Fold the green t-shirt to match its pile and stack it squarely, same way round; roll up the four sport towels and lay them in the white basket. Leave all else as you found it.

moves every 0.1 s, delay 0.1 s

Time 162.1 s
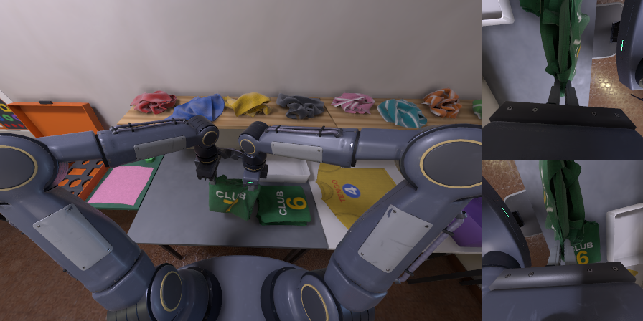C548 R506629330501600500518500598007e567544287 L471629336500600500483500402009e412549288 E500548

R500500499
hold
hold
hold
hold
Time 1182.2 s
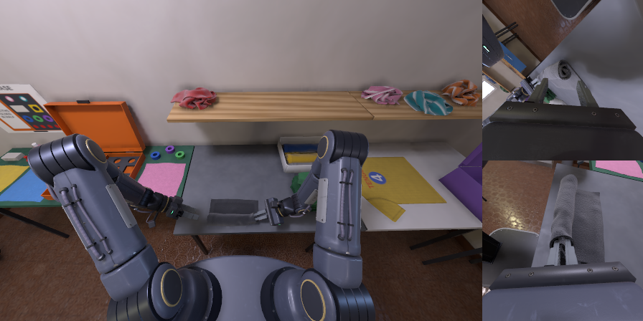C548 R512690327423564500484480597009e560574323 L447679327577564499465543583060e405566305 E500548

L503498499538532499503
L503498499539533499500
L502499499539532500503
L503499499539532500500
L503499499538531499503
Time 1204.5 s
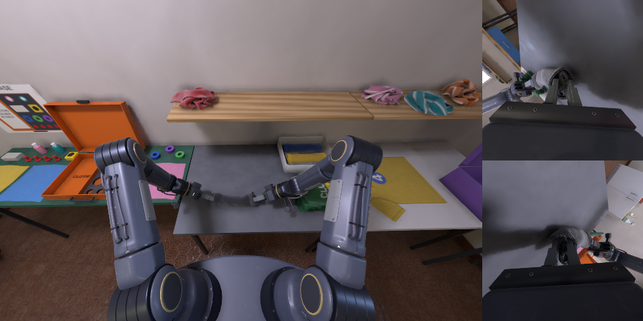C548 R512689350419559503452437439015e572581323 L461689351581559497457563564016e417582323 E500548

L500499499
hold
L499499499500500500515
L494499499
L488500498
L485499498
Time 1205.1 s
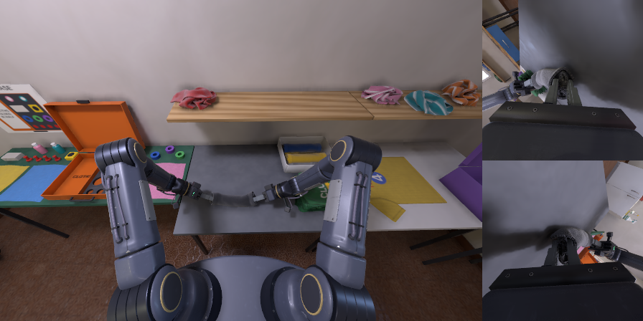C548 R512689350419559503451436440015e572581323 L459689351581559497456564563028e416582323 E500548

L485497499
L486495499
L486494499500500500505
L486493499
L487492499500500500506
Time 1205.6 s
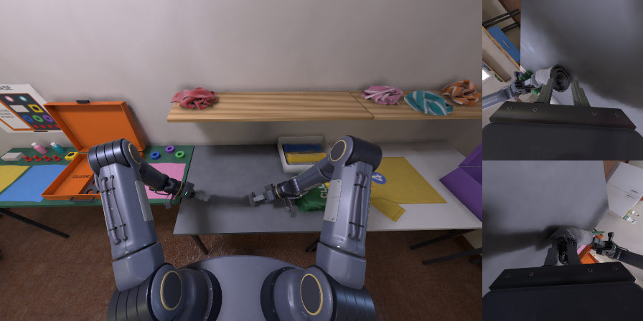C548 R512689350419559503451436440015e572581323 L452687351581559497456564563036e414581321 E500548

L489490498
L492489498
L495492499
hold
hold
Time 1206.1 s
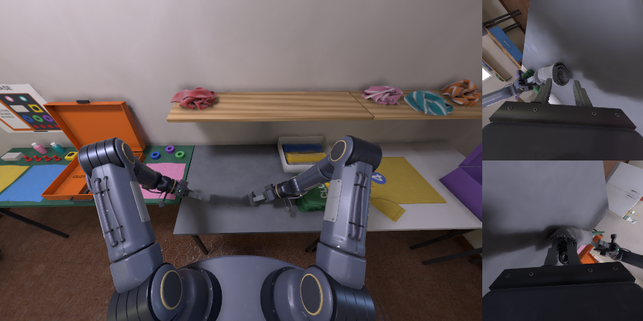C548 R512689350419559503451436440015e572581323 L446683351581559497456564563042e412578319 E500548

L501499499
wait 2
L500499499508506500500e502500501
L500498499516512500503
L501497498525518501500
L501496498532523502504
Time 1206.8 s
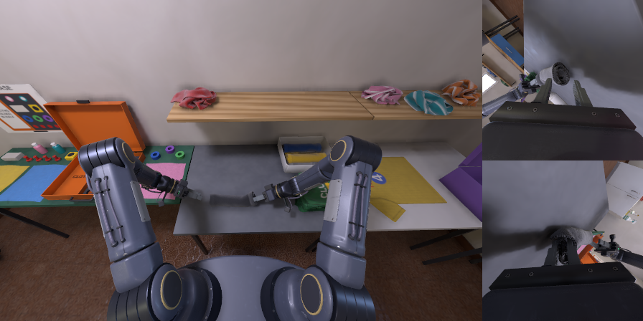C548 R512689350419559503451436440015e572581323 L446682351580560497464552577042e412577318 E500548

L501496498535525502500
L501496498535526502500
L501496499535526502500
L502496499536526501504
L501496499535526501500
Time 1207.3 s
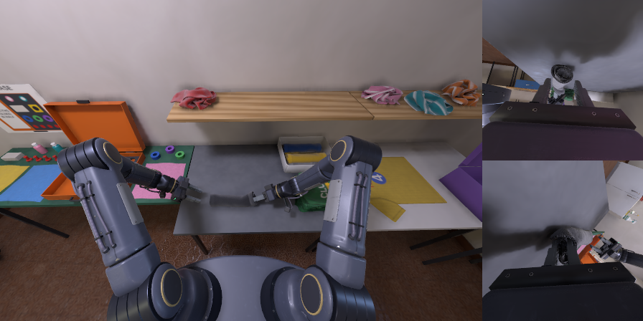C548 R512689350419559503451436440015e572581323 L447681351577564500508491599050e406574313 E500548

L501496499535527502503
L502496499534527502500
L501497499534528502503
L501497499533529502500
L501497499533529502500
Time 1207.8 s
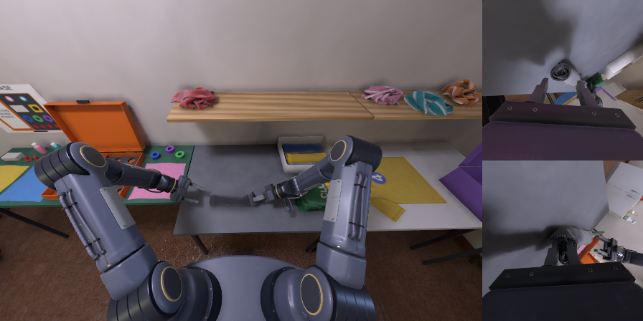C548 R512689350419559503451436440015e572581323 L447679350576565502552438558056e399574308 E500548

L501497500533528502500
L502497499533528502505
L503496499533530503500
L503496499532530505506
L506495498527530509500
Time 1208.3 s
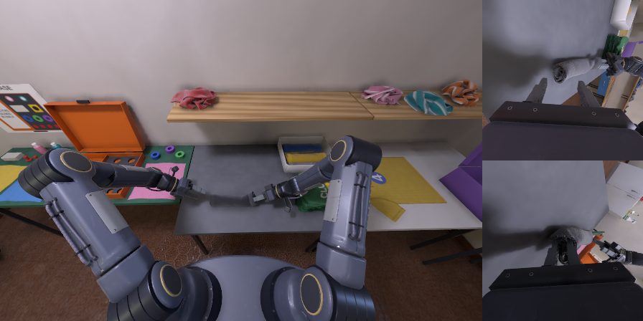C548 R512689350419559503451436440015e572581323 L448678351574567501566428480067e395575304 E500548

L510494498524532514506
R501499499 L517492499524533516500
L522491500524533517506
L524492500523532517500
L526495500523533518500
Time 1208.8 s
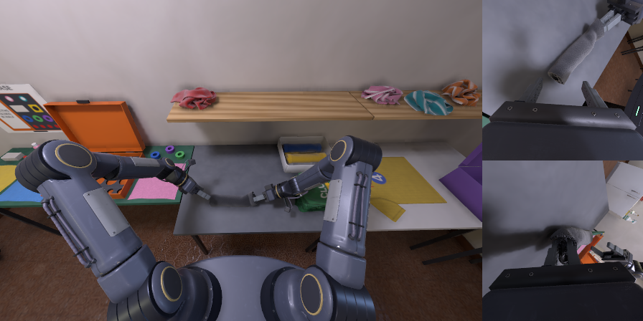C548 R512689350419559503451436440015e572581323 L456674351553585497547468418079e406564304 E500548

L526501498519531521500
L525504496514527524500
L523506494511522523500
L519506494508517518500
L510503496504509510500
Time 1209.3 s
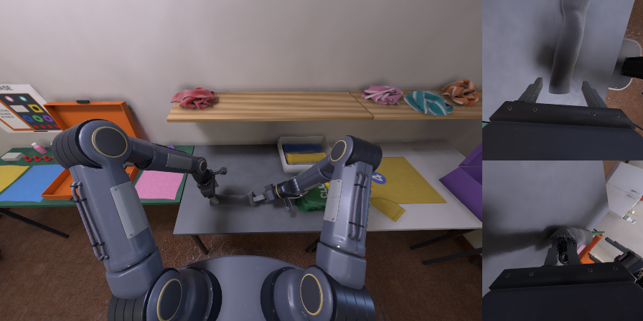C548 R511689350419559503451436440015e571581323 L469676349517598505503505400079e433555308 E500548

hold
L500500498500500501500
hold
L500499499
hold
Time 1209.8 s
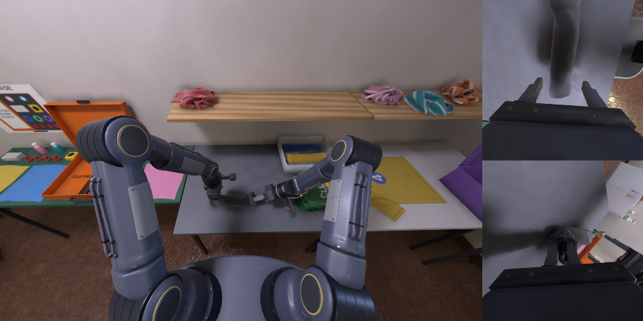C548 R512689350419559503451436440015e571581323 L471677348511599507497507400079e437555308 E500548

L500500499
L501505499
L503510500500500500496
L503517501
L503522501500499500494
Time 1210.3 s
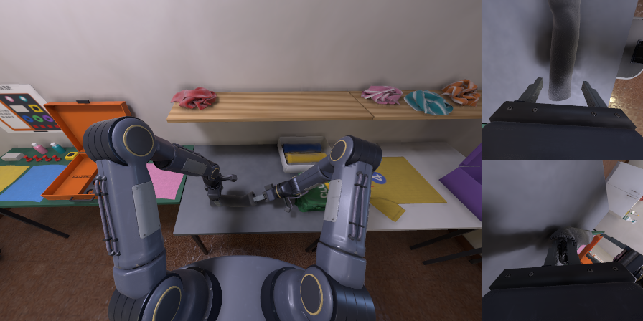C548 R512689350419559503451436440015e571581323 L472680349511599507498507400079e438556309 E500548

L502525501
L501525501
L499520501
L499514500
L500508499
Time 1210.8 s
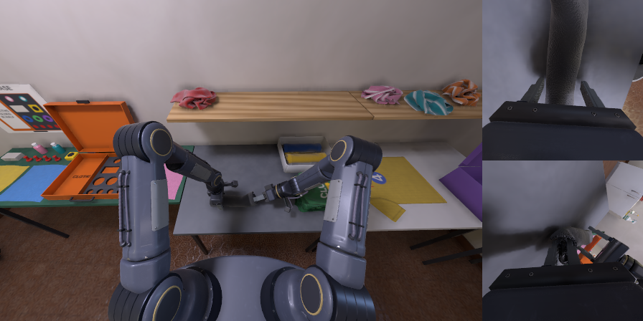C548 R512689350419559503451436440015e571581323 L472693349511599506498507400073e443565318 E500548

hold
hold
hold
L499499499500501500488
L499499500501501500475
hold
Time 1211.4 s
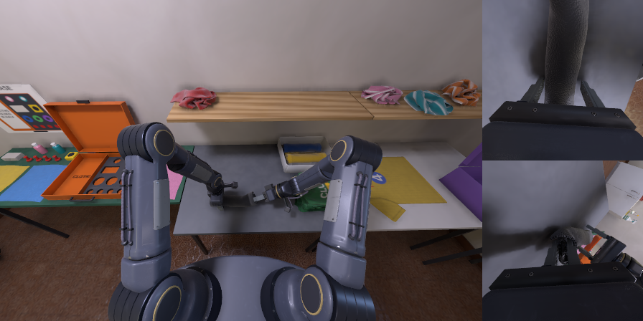C548 R512689350419559503451436440015e571581323 L472694350511599507498507400073e443565318 E500548

hold
hold
hold
hold
L499499499500500500490
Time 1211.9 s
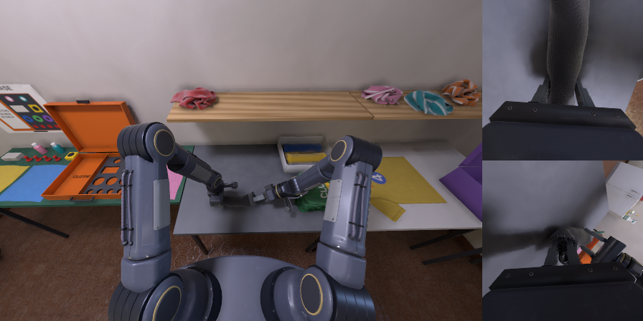C548 R512689350419559503451436440015e571581323 L472694350511599507498508400048e443565318 E500548

hold
hold
L500500499
L500500499500500500493
hold
hold
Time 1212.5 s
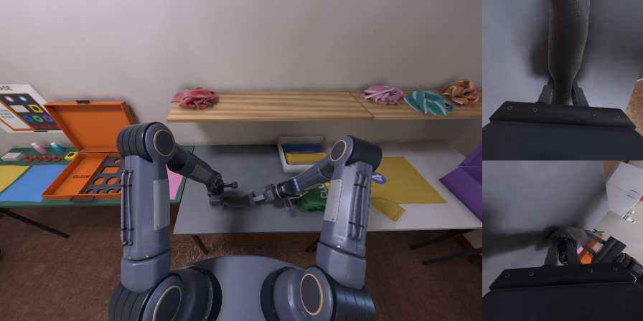C548 R512689350419559503451436440015e571581323 L472693350511599507497508400032e443565318 E500548

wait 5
R506500499500500500516
R512500499
R515499500
R516497500 L499500499500500500497
R515495500 L499500499500500500496
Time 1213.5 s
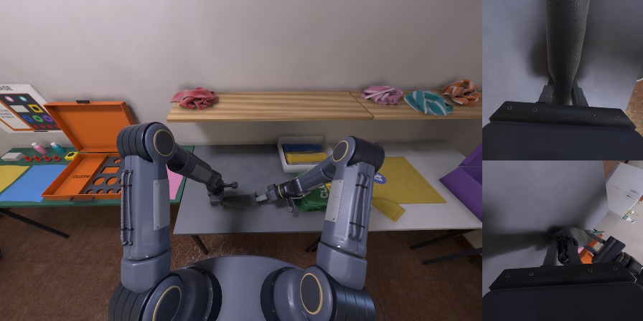C548 R517689350419559503451436440031e574580322 L472693350511599507497507400032e443565318 E500548

R514495500500500500505 L500499499500500500509
R514493500
R513491500501500500506
R510489499
R509489499
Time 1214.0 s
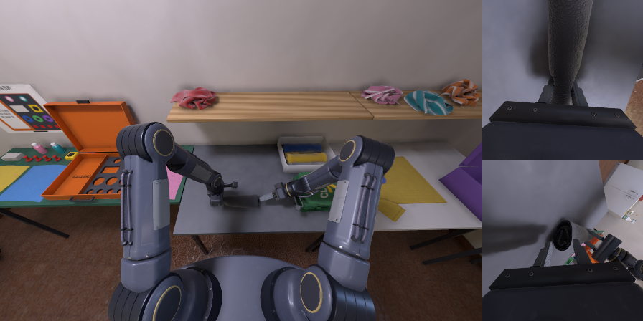C548 R524686350419559503451436440042e576578320 L472693350511599507497507400032e443565318 E500548

R505493499
hold
hold
hold
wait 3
R500498499507494499500
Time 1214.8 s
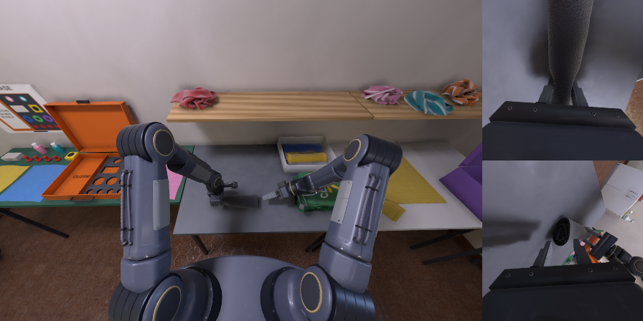C548 R526683350419559503451436440042e577576318 L472693350511599507497507400032e443565318 E500548

R500498499515487499503
R500497499524480499500
R500496499530474499504
R501496499533472498500
R500496499533472498500
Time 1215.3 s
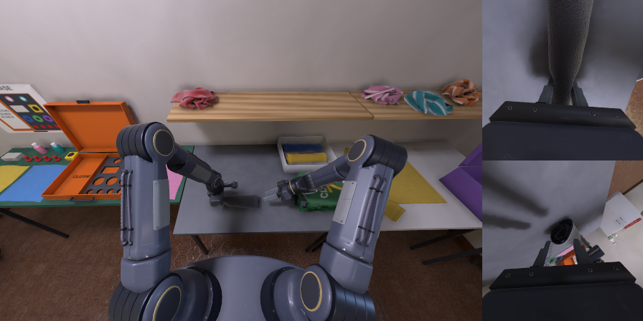C548 R526682350420560499477468408046e580575316 L472693350511599507497507400032e443565318 E500548

R500496499534472499500
R500496499533472499504
R501497499533472498500
R500497499534472499500
R500497499534472500500
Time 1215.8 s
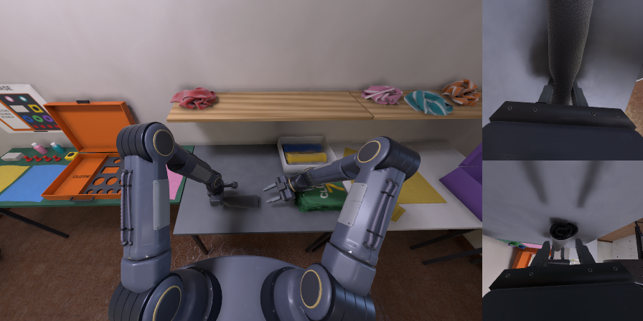C548 R527680350423564497528529409050e585575313 L472693350511599507497507400032e443565318 E500548

R500497499533471500505
R499497499532471500500e507502497
R498497499534471501500
R498497499533472501500
R499497499533471500505
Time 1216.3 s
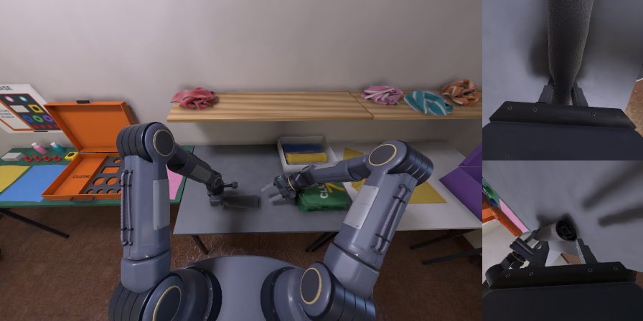C548 R526679350425566497563571468055e591577310 L472693350511599507497507400032e443565318 E500548

R498496499533471500500
R496495499533471500506
R494495498529469495500
R492495498526467489506
R486493498525466486500
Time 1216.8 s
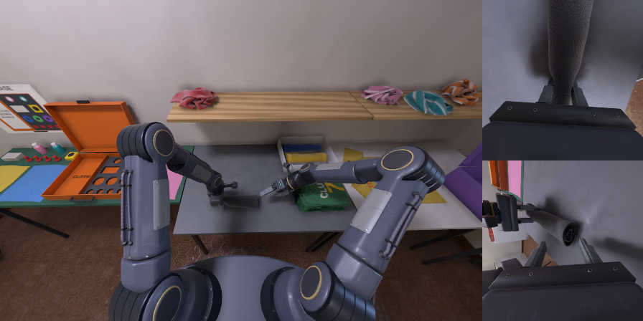C548 R524677350431572495561563547072e591575309 L472693350511599507497507400032e443565318 E500548

R481492498525467485505
R476492498524468485500 L499500499
R474494499523468484500
R473499498520470480500
R472503497517475476500
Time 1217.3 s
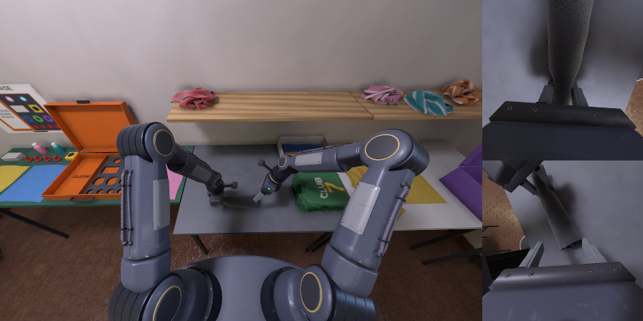C548 R513674349459591496527516595077e570563311 L472694350511599507497507400032e443565318 E500548

R474506496514481476500
R479506496510487481503
R488503497505494489500
R496501499502498496500
hold
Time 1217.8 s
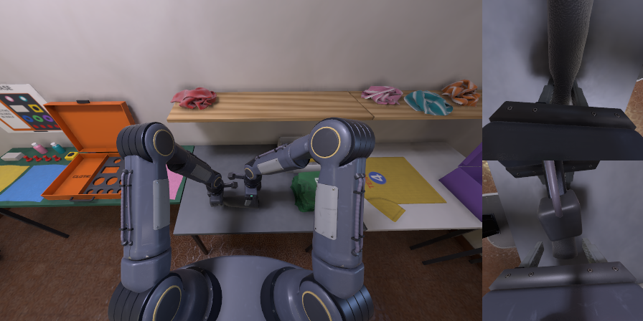C548 R503677348490599507502493600080e544557310 L472694350511599507497507400032e443565318 E500548

hold
R500499498
hold
hold
hold
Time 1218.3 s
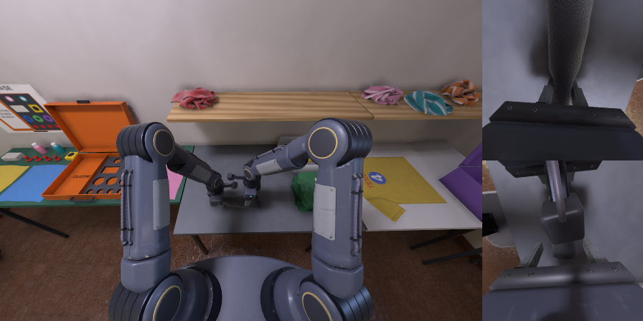C548 R503677348490599507502493600080e544557310 L472694350511599507497507400032e443565318 E500548

R500505499
R500512500500500500497
R501519500
R501523500
R500525500501501500500
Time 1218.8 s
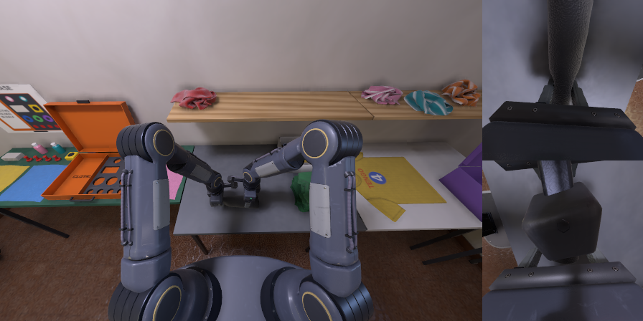C548 R503684348490599506502494600077e541561314 L472694350511599507497507400032e443565318 E500548

R500524501
R500520501
R501514501
R501507500
R500501499500500500497
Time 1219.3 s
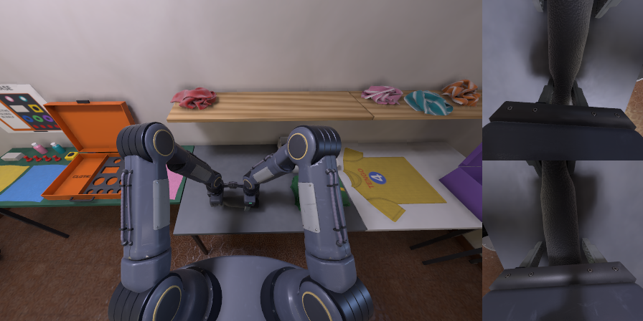C548 R503694349490599507503493600077e538567318 L472694350511599507497507400032e443565318 E500548

hold
hold
hold
hold
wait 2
R500499500500499500487
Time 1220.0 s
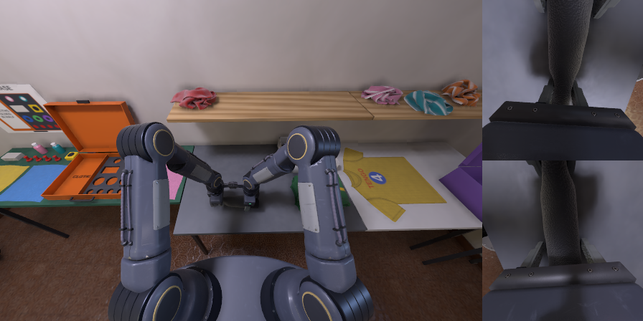C548 R503694349490599507502493600074e538567318 L472694350511599507497507400032e443565318 E500548

R500499500500499501475
hold
hold
hold
R500499499501500500490
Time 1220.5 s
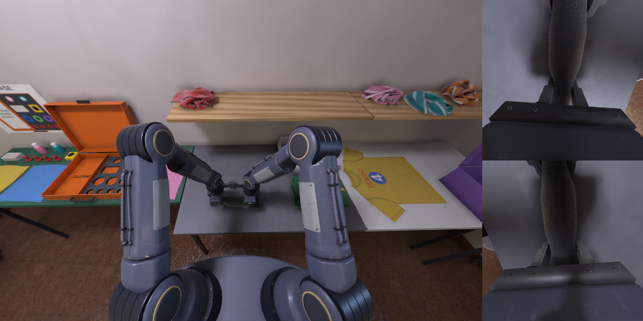C548 R503694349489599507502493600049e539567319 L472694350511599507497507400032e443565318 E500548

hold
R501500499500500499497
hold
hold
R500500499
R500500499500500500492
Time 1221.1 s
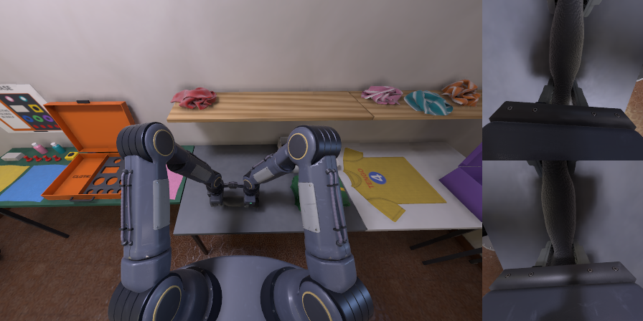C548 R503694349490599507502493600037e538567318 L472694350511599507497507400032e443565318 E500548

hold
hold
hold
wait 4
R500491501 L500491501500500500497
R500481502 L500480502500500500508
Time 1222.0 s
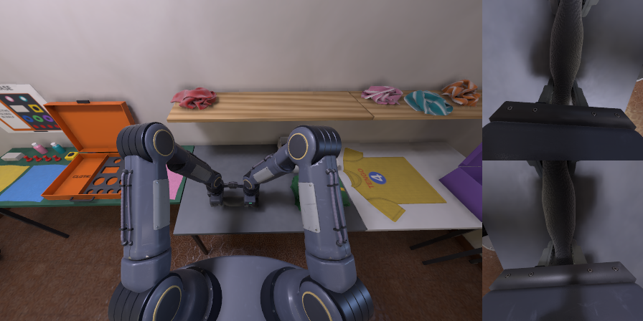C548 R503693349490599507502493600030e538567318 L472693350511599507497507400032e443565318 E500548

R501470504 L501469504
R502462505501499500500 L502462504501499501500e496479479
R504458507502498500500 L504458505502498501500e499477476
R507459508503498500500 L507458505503497500500
R510459509503498500500 L510459506503496500500
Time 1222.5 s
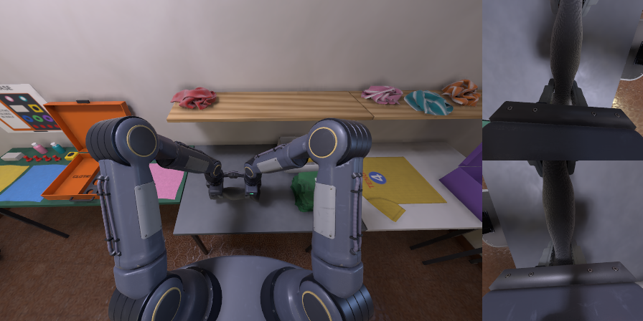C548 R505673353490599510499490600030e547556309 L474673353510599510500510401030e440553306 E500548

R512459510503497500500 L513459506503497500500
R513461510504497501500 L514461506504497500500
R514462511506497501500 L514462507506497501500
R515462512509497500500 L515462509509497501500
R516462513512498501500 L516463510511498501500
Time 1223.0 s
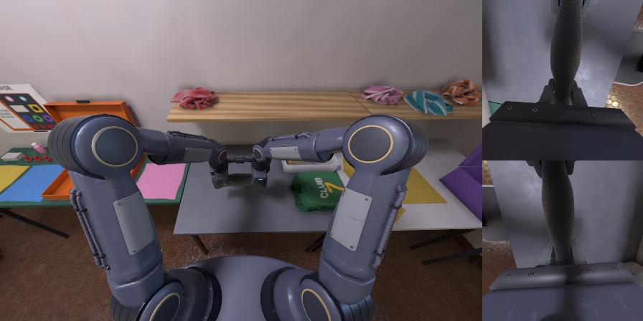C548 R512651359488597519494480598030e557548297 L481651357509597521506520402030e441545294 E500548

R517463513513498501500 L518463511513498501500
R520463514514498501500 L520463512514498501500
R521464515514498501500 L521464512513498501500
R521466514513498501500 L521466512513498501500
R519472512510498501500 L519472511511498501500
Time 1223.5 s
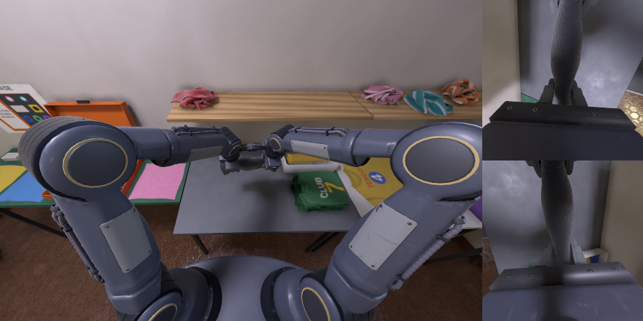C548 R522634367485590540492458590030e564543285 L491633363506591542509541409030e445541286 E500548

R514480508507499500500 L514480507508498501500
R507490504504499500500 L507490504
R501496500
hold
L499499498
